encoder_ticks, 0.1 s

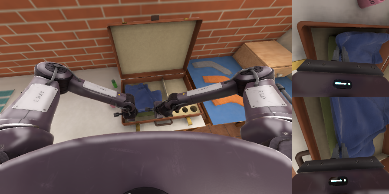R joints 74 35 -126 110 -25 -40 -129, 394 -76 54, 36 21 -91, 93 4 38, 7. L joints 78 19 -128 106 -54 -44 87, 384 92 52, 37 7 -92, 93 4 38, 6. Torso joints 839. Base. Camera 122 -3 752, 48 -2 -88, -4 -100 0
2895,2451,615,3298,1762,1596,575,7,2935,2263,595,3253,1434,1545,3042,6,839,0,0,2048

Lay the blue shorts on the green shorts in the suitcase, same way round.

2888,2451,607,3302,1773,1586,570,6,2927,2262,594,3258,1432,1535,3049,5,839,0,0,2048
